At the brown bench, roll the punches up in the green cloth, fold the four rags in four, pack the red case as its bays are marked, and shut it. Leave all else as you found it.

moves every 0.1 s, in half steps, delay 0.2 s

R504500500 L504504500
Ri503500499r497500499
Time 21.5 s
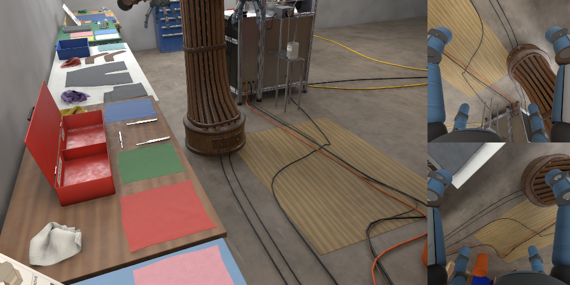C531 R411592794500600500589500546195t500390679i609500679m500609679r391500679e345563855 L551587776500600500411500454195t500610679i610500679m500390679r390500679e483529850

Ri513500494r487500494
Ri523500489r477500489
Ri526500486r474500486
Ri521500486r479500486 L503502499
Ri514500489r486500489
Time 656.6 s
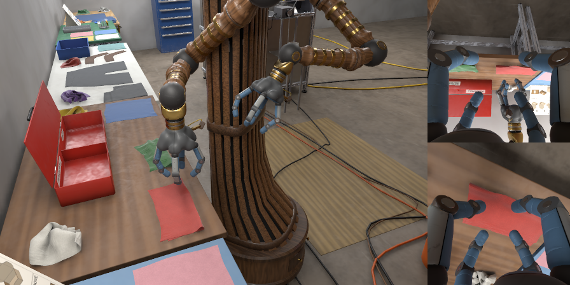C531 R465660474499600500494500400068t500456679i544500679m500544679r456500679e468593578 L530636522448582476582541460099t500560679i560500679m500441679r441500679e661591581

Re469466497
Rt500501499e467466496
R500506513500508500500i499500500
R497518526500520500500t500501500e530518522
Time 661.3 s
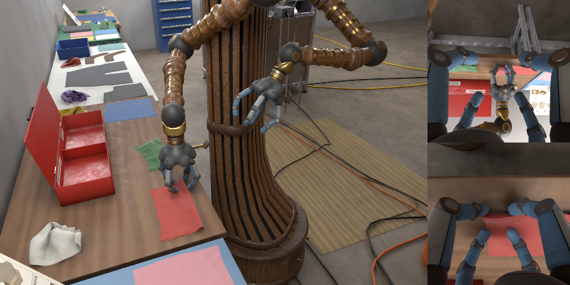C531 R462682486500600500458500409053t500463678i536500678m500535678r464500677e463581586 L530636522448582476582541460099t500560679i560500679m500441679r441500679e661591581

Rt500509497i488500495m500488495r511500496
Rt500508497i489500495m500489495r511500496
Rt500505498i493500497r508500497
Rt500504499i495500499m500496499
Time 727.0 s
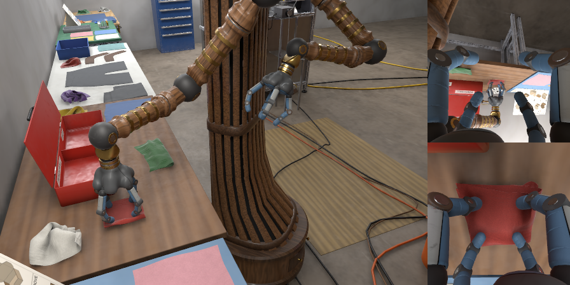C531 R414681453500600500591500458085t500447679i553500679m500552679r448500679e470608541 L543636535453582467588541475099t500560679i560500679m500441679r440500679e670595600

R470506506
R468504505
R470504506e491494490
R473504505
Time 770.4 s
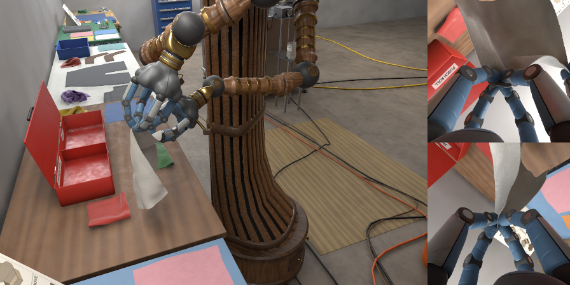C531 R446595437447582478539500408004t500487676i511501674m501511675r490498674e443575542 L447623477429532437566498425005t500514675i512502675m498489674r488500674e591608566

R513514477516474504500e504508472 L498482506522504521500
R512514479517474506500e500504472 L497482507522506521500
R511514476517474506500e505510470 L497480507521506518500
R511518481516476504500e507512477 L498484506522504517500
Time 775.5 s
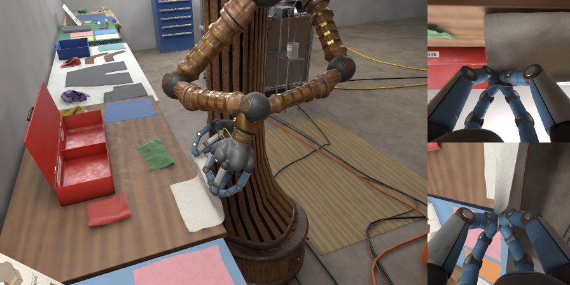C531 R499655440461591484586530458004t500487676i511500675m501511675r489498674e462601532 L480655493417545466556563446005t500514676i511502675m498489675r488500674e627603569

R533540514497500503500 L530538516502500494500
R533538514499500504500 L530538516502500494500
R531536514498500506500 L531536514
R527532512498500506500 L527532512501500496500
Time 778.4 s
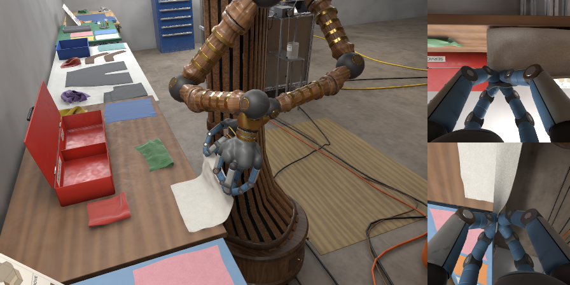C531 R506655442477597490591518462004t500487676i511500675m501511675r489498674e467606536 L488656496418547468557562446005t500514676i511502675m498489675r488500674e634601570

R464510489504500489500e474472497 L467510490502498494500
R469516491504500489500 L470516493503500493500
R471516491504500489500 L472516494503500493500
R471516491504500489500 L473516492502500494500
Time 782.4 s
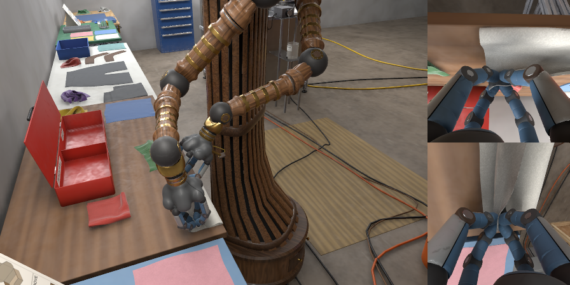C531 R479678433520598508591484461004t500487676i511500675m501511675r489498674e461600531 L462674487443579477578543455005t500514676i511502675m498489675r488500674e591589549

R497498501t500497501i504500502m499504501r496502502 L497494501t500503501i503498501m502497501r497500501
Rt500492502i510500504m499510503r490502504 Lt500507502i510498503m502490503r491500503
R497500501t500493502m499509503r490502504 L500496500t500507503i511499504m502489504r490500504
Rt500492502i510500503m500510503r489501503 L501496498t500508502i511500503m501488503r490500503
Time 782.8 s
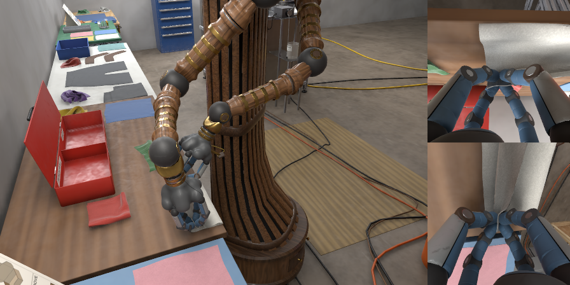C531 R478678433520598508591484462010t500484677i513500676m500514676r487498676e460600531 L461674487443579477578543455009t500516677i513501676m498487676r486500676e590589549

R497500501t500497501i505500501m500505501r495501501 L499494497t500504501i505500501m501494501r495500501
R497500501t500495500i506500500m500506500r494500500 Lt500505500i505500500m500495500r495500500
R497498501t500498500i502500500m500502500r498500500 L499496502t500502500i502500500m500498500r498500500
R497498501t500495500i505500500m500506500r495500500 L499496502t500505500i505500500m500495500r495500500
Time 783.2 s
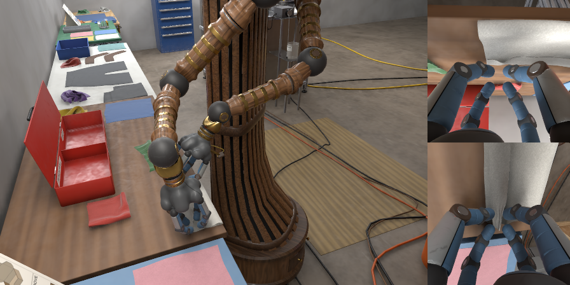C531 R477679433520598508591484462028t500476679i524500679m500524679r476500679e460600531 L460673486443579477578543455029t500524679i524500679m500475679r476500679e590589549

R497500501t500498500i503500500m500503500r498500500 L498496499t500502500i503500500m500497500r497500500
R493498502t500496500i505500500m500504500r496500500 L494496498t500504500i504500500m500496500r496500500
R487496500t500498500i502500500 L491494496i503500500
R485494499t500497500i503500500m500503500r496500500 L489494496t500503500i503500500m500497500r497500500
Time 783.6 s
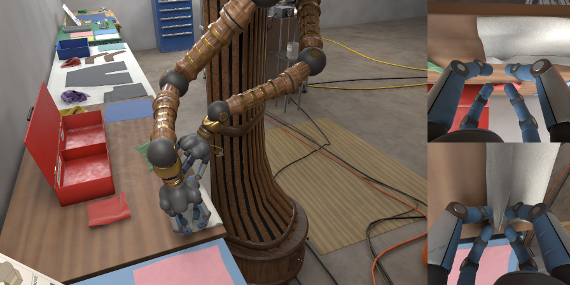C531 R476679432520598508591484462037t500472679i528500679m500528679r472500679e460599531 L460673485443579477578543455037t500529679i528500679m500471679r472500678e589588549

R487494500t500498500 L489494496t500502500i503500500r497500500
R487494501t500498500i503500500m500503500r497500500 L489494496m500498500
R487494500t500498500 L489492496t500502500i502500500m500498500r497500500
R486488497t500498500i502500500m500502500r498500500 L488488498499498502500i502500500m500498500
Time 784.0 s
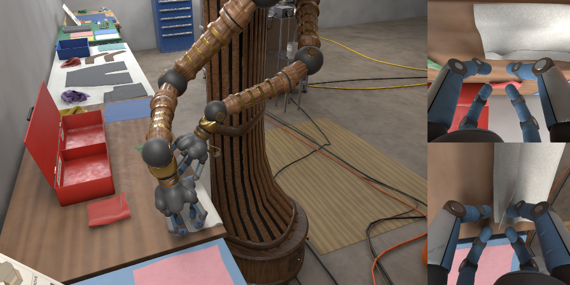C531 R473678432520598508591484462043t500469679i531500679m500531679r468500679e459598531 L457672484443579477578543455044t500532679i532500679m500468679r468500678e586587548

R486482497499500502500t500497500i502500500m500502500r498500500 L486484497499498504500t500502500i502500500m500498500r498500500
R486478497499500504500t500498500i502500500 L486482497498500506500m500498500
R486476497498500506500t500498500i503500500m500503500r498500500 L490480498498500506500t500502500i502500500m500498500r498500500
R492466499497500507500i502500500m500502500r498500500 L497468503495500509500i502500500m500498500
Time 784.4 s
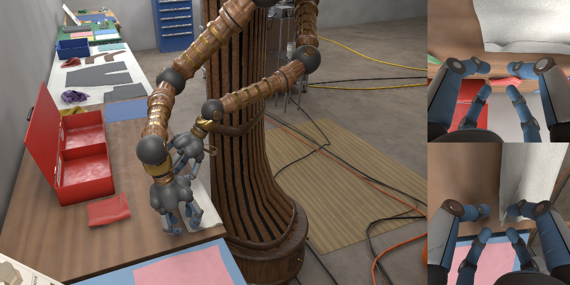C531 R470675431520598508591485462048t500466679i534500679m500534679r466500679e458597530 L454669483442578476578545455048t500534679i534500679m500466679r466500678e584586547

R502456501496500509500t500498500i503500500m500503500r497500500 L506456507493500514500t500503500i503500500m500497500r497500500e536506501
R506450502496500511500i502500500 L512452509493500519500t500502500m500498500e545510504
R505452504496500511500t500497500i502500500m500502500r498500500 L519452513494500517500t500503500i503500500m500497500r497500500
R504462508497500507500t500497500i503500500m500503500r497500500e496496505 L544462525496500511500t500503500i504500500m500496500r496500500
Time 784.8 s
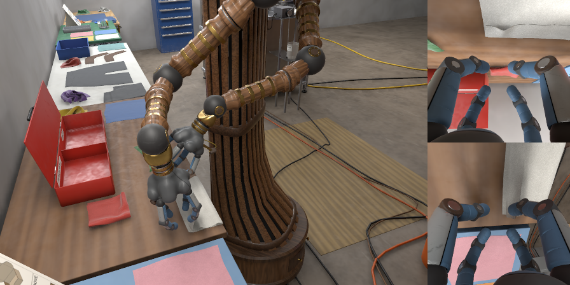C531 R468668431514599505592489462053t500464679i537500679m500536679r464500679e455594531 L453661483436572473574549453053t500537679i536500679m500464679r464500678e588587548

R505474510498500506500 L571472537499498504500i503500500m500497500r497500500
R504478512499500504500t500496500i504500500m500504500r496500500 L586476545t500505500i505500500m500495500r495500500
R503476514499500504500t500498500 L588478546502498501500t500503500i503500500m500497500r497500500
R503476514499500504500t500495500i505500500m500505500r495500500 L588478546502496501500t500506500i506500500m500494500r494500500
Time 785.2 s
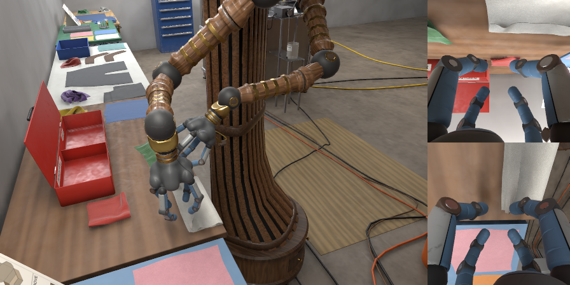C531 R469660432508600503592494462059t500461679i539500679m500539679r461500679e454593534 L464653489432567471571552453060t500540679i540500679m500460679r460500679e604592552

R504478512499500504500t500498500i502500500m500502500r497500500 L587480547t500502500i503500500m500497500r497500500e583516540
R504478512499500504500t500495500i505500500m500505500r495500500 L588480546501498498500t500506500i507500500m500493500r494500500e582508539
R503480514499500504500t500498500i502500500m500502500r498500500 L586480545501498498500t500502500i503500500m500497500r497500500e579504540
R504484517499500504500t500496500i505500500m500505500r496500500 L584480549504496495500t500506500i506500500m500494500r494500500
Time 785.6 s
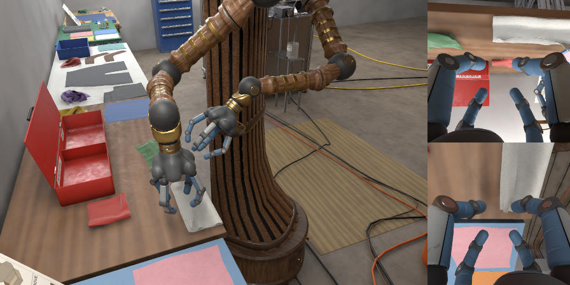C531 R469656434505600502592496462067t500456679i543500679m500543679r456500679e453592536 L481649497432566469572553455070t500545679i545500679m500455679r455500679e624598562

R507490522t500498500i502500500m500502500r498500500 L585482551508496490500t500502500i502500500m500498500r497500500
R508494524499500502500t500496500i504500500m500504500r496500500 L583482552507496488500t500505500i505500500m500495500r495500500
R508494524t500498500i502500500m500502500 L583482552507494488500t500502500i502500500m500498500r498500500
R506494524499502502500t500497500i504500500m500504500r496500500 L583484552507494488500t500505500i505500500m500495500r495500500
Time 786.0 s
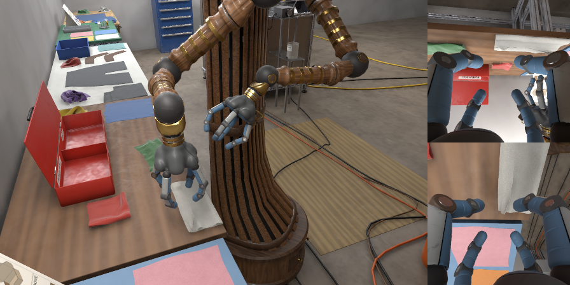C531 R470653438503600501592498462076t500452679i548500679m500548679r453500679e453591540 L502644508436570468576551459081t500550679i550500679m500450679r449500679e640600572

R506494524r498500500 L583484552509494488500t500502500i502500500m500498500r498500500
R506494524t500497500i503500500m500504500r497500500 L583484552509494488500t500505500i505500500m500495500r495500500
R506494524499500502500m500502500 L585482553509496488500t500502500i502500500m500498500r498500500
R508494524t500497500i503500500m500503500r497500500 L585482553507496486500t500505500i505500500m500495500r495500500e559464524
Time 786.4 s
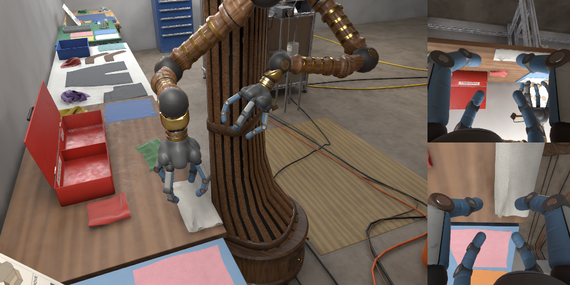C531 R472652443501600500592499461083t500449679i551500679m500551679r449500679e454591545 L520640519443576468581546465089t500555679i555500679m500445679r445500679e654598581

R507496522 L578484548507494488500t500503500e554464522
R503498514 L548492531505496491500e532476512
Rr499500500 Le509490499
R499498502 L501502503
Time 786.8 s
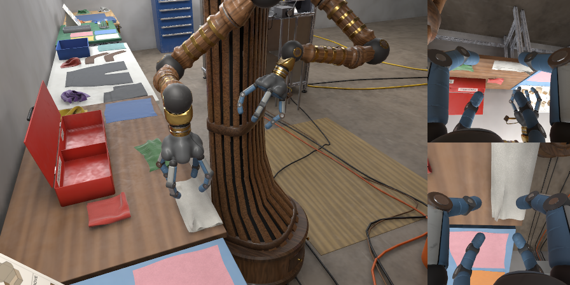C531 R473651447500600500592500461089t500446679i554500679m500554679r446500679e455591549 L537636529450581468586541471099t500559679i559500679m500441679r441500679e667592589

hold
hold
R501498503
R500498504499502502500
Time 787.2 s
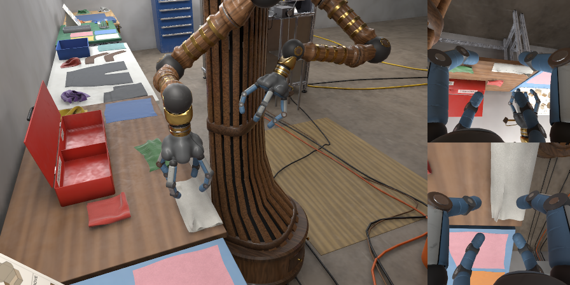C531 R473651447501600500592499461090t500446679i555500679m500555679r445500679e455591550 L537636530451582469587540471099t500560679i560500679m500440679r440500679e668591589

L501500503
R499498502500500500500
hold
hold
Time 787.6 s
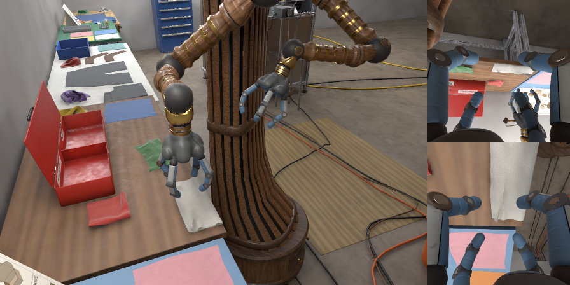C531 R473651448500600500592500460090t500446679i555500679m500555679r445500679e455591550 L538636530451582469587540471099t500560679i560500679m500440679r440500679e668590589

hold
R496508516t500502499i497500499m500497499r503500499
R494516528t500506498i492500498m500492498r508500498
R494518532t500504500i496500500m500495500r504500500
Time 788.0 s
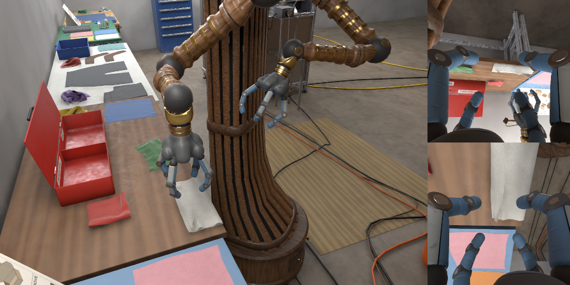C531 R473651448500600500592500461089t500446679i555500679m500555679r445500679e455591550 L537636530451582469587540471099t500560679i560500679m500440679r440500679e668590589

R494518532500502500500t500503500i496500500m500496500r504500500
R495518530t500499501i500500501m500501501r500500501
R495518530t500504501i496500501m500496501r504500501
R493518530
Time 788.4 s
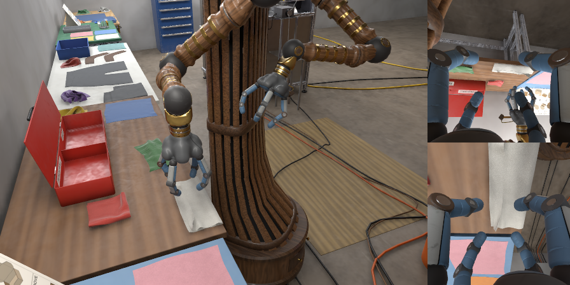C531 R472655454500600500592500460079t500450678i549500678m500549678r451500678e457591557 L538636530451582469587540471099t500560679i560500679m500440679r440500679e668590589

R493518530500502500500t500505500i495500500m500495500r505500500
R495518530i497500499m500497499r503500499
R495518530t500506498i492500498m500492498r508500498
R495520530t500503500i498500500m500498500r502500500
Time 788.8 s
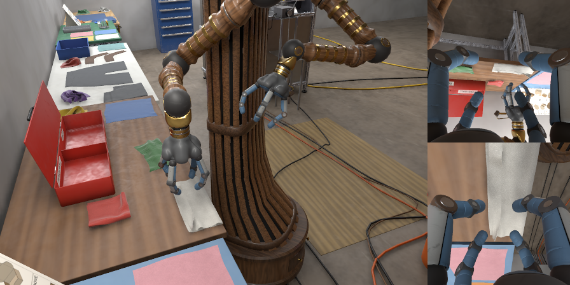C531 R470660460500600500591500459071t500455679i545500679m500545679r455500679e459591563 L537636530451582469587540471099t500560679i560500679m500440679r440500679e668590589

R493520530500502500500t500504501i497500501m500497501r504500501
R494518532t500503501i497500501m500497501r503500501
R493518531500502500500t500505500i496500500m500496500r505500500e515504527
R495518530t500505500i495500500m500495500r505500500e531518526
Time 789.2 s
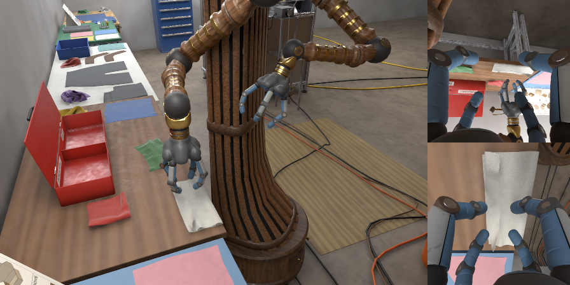C531 R469664466500600500591500458062t500459679i541500679m500541679r459500679e461590570 L537636530451582469587540471099t500560679i560500679m500440679r440500679e668590589

R496518528t500504498i495500498m500495498r505500498e541528526
R497518525t500508497i488500496m500488496r511500496e533520521
R499518521t500503500i496500500m500496500r503500500
R499518519t500501500i499500500m500499500r501500500
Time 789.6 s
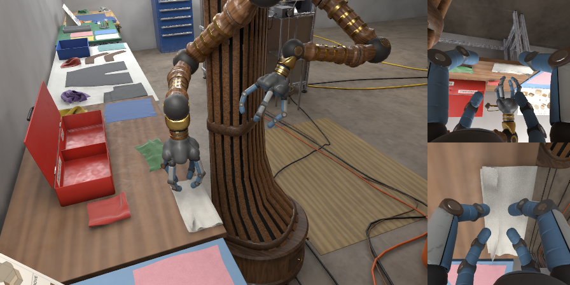C531 R468669473500600500591500458050t500466678i535500678m500535678r466500678e468593576 L537636530452582469587540471099t500560679i560500679m500440679r440500679e668590589

R499518519t500498501i503500502m500503502r497500502
R499518519t500500501i500500501m500500501r500500501e500492513
R497518518t500505499i493500498m500493498r507500498e491484512
R499518519t500503501i497500501m500497501r502500501e486478510
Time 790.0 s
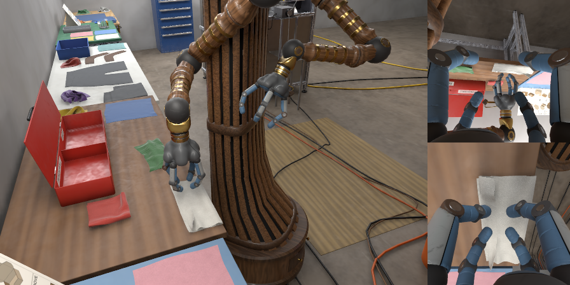C531 R468673476500600500591500458045t500468678i532500678m500532678r468500678e470594580 L537636530451582469587540471099t500560679i560500679m500440679r440500679e668591589

R500518517t500503499i495500499m500495499r505500499e486480508
R500516513t500499501i502500502m500502502r498500502e494490504
R500514504i502500501m500502501r499500501
R499514502
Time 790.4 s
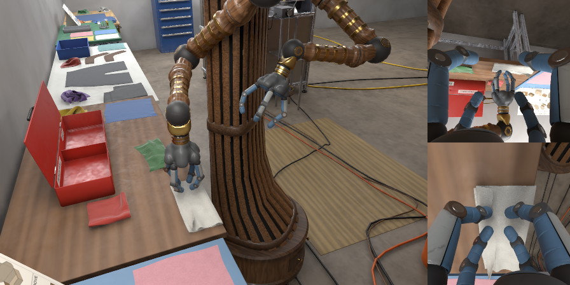C531 R468677480500600500591500458036t500471678i528500678m500527678r472500678e468590582 L537636530451582469587540471099t500560679i560500679m500440679r440500679e668591589

R502514501m500501500
R502508501
R499504502
R499504502
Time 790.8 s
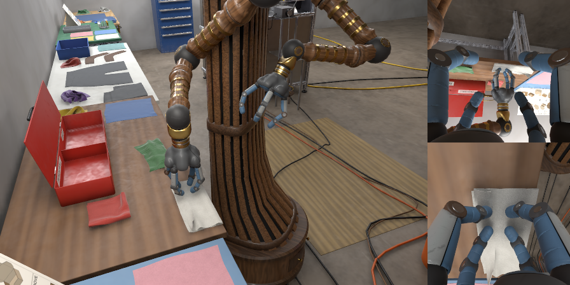C531 R468681480500600500591500458040t500470679i530500679m500530679r471500679e469590582 L537636530451582469587540471099t500560679i560500679m500440679r440500679e668591589

R499504502t500497500i503500500m500503500r497500500
Rr496500500
R497502501t500497500r495500500
R496502500t500495501i504500500m500503500r492500501e507508498
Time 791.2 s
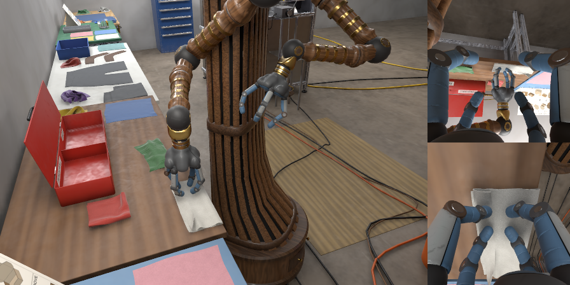C531 R468681480500600500591500458042t500469679i531500679m500531679r471500678e469591582 L537636530451582469587540471099t500560679i560500679m500440679r440500679e668591589

R496502500t500494501i504500500m500504500r492500501e515516499
Rt500494501i505500501r492500502e511512500
Ri504500501m500503501
Rt500495501r494500502
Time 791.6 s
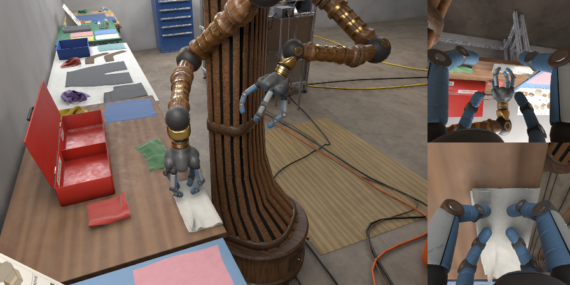C531 R467681479500600500591500458047t500467678i533500678m500534678r466500678e470592582 L537636530451582469587540471099t500560679i560500679m500440679r440500679e668591589

Rt500497501i501500500m500501500r496500501
Rt500502499i495500498m500495498r503500499
Rt500505499i491500497m500491497r507500498
R497500501t500504499i493500497m500493497r506500498
R497500501t500500501i500499500m500501500r501500500
R496500500t500492502i510500503m500510503r492500503
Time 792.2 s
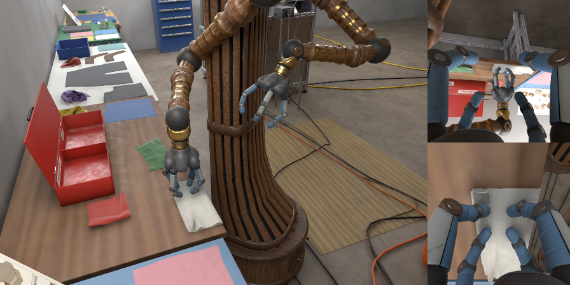C531 R467682479500600500591500458044t500467677i531500677m500531677r468500677e471593582 L537636530451582469587540471099t500560679i560500679m500440679r440500679e668591588

Rt500494502i508500503m500508503r493500503
R496500500t500490502i510500502m500510502r489500503
Ri505500501m500504501
R494502500t500489502i509500501m500508501r486500502
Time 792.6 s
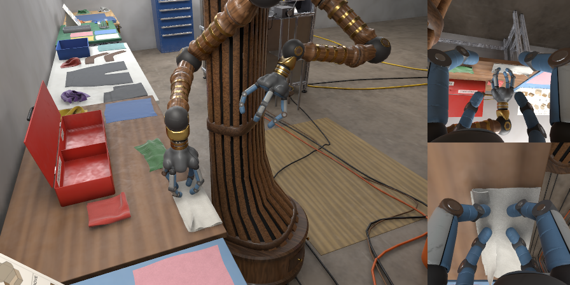C531 R466681479500600500591500458050t500465678i534500678m500535678r467500677e470593582 L538636530451582469587540471099t500560679i560500679m500440679r440500679e668591589

R494502500t500490502
R494502500t500487501i510500500m500510500r484501501
R495502502t500488501i507501500m500506500r487501502
R495502502t500486501i509501500m500505500r485501501
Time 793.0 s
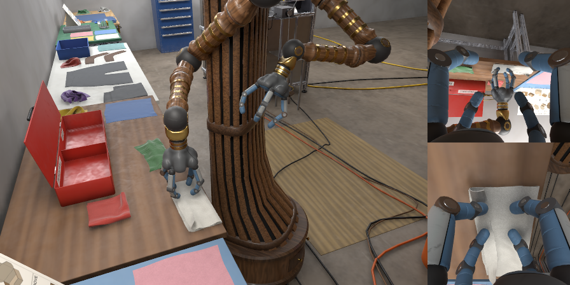C531 R466681479500600500591500458062t500459678i542500679m500541679r459499678e470593581 L538636530451582469587540471099t500560679i560500679m500440679r440500679e668591588

R495502502t500488501m500504500
R493502502t500485501i511500500m500508500r484502501
Rm500506500
R496502500t500488500i508500500m500506500r489502500
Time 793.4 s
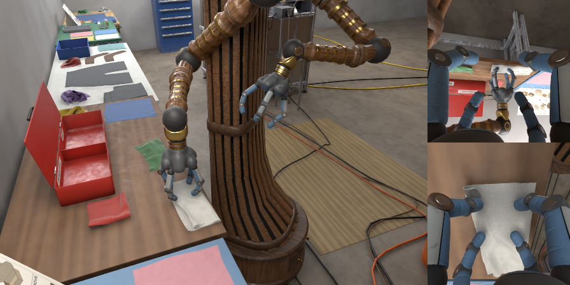C531 R465681479500600500591500458077t500450678i549500679m500547679r449499678e470593581 L537636530451582469587540471099t500560679i560500679m500440679r440500679e668591588

R496502500t500488500i501500500m500499500r489502500
R495502502t500495500i499500500m500499500r497501500
R495502502t500503501i503500500m500508500r505499500
R496502500t500504500i495500499m500496499r508499499
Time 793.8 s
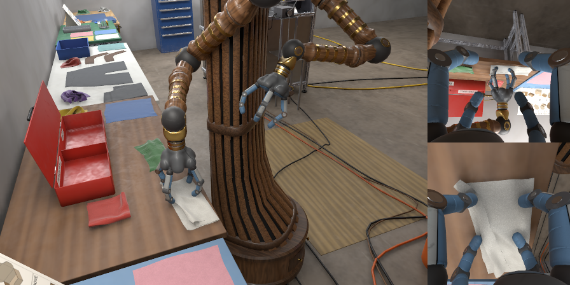C531 R464681478500600500591500458097t500436678i558500678m500553679r434501679e469593581 L537636530451582469587540471099t500560679i560500679m500440679r440500679e668591588

R496502500t500507499i489500498m500489498r512499498
R496502500t500505499i491500498m500490498r508500498
R496500500t500503500i499500500m500501500r503500500
R496500499t500494501i513500502m500517502r492500502
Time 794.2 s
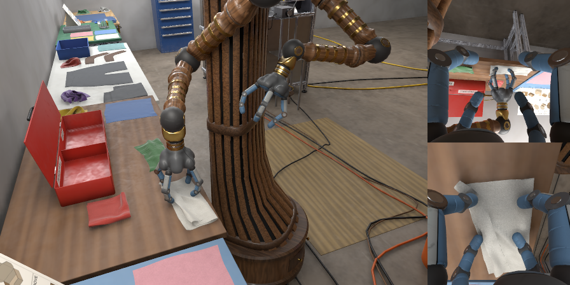C531 R463681478500600500591500458091t500439678i553500678m500550678r441500678e469592580 L537636530451582469587540471099t500560679i560500679m500440679r440500679e668591588

Rt500497501i511500502m500515502r495500502
R497500501t500495501i510500501m500513501r494500501
R496502500t500495501i507500501m499510501r496500500
R494502500t500491501i510500500m499513500r492500500
